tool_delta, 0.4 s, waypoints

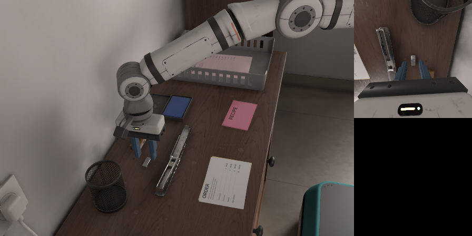R -129 661 658, 0 100 -1, -96 0 28, 32. Camera 698, -4 64 77, 100 7 0

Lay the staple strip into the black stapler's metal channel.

R501501521499501508493
